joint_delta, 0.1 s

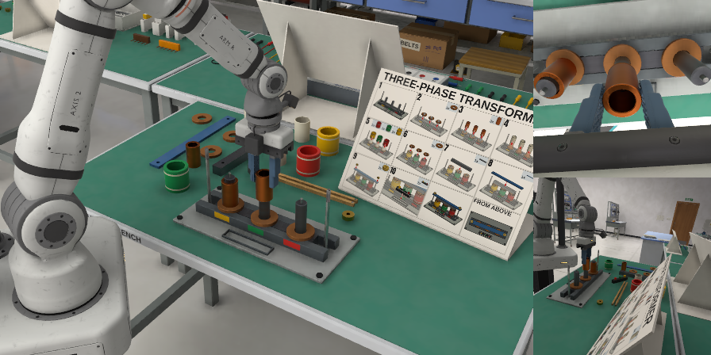R joints -21 17 118 0 45 -21, 473 159 937, 0 0 -100, 67 -74 0, 36. Torso joints 455. Base. Camera 211 -916 1620, 20 83 -52, 97 -24 0

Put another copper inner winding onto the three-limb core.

R500528514500458500490
